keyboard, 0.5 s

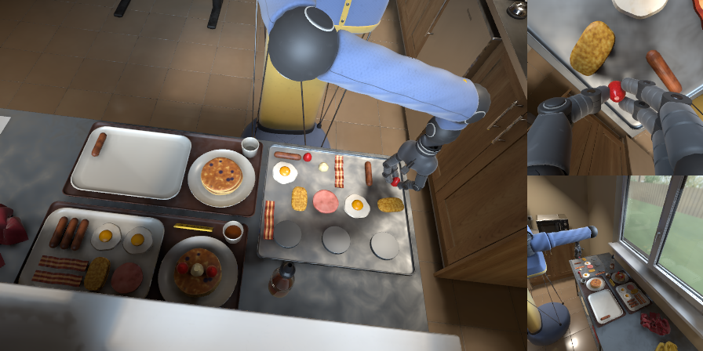R 488 882 519, -1 100 1, -63 -1 77, 12, tips 0 -18 176, 15 18 178, -15 16 178. Base. Camera 938, 6 86 51, 100 -7 0

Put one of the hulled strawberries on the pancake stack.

> r9 x12
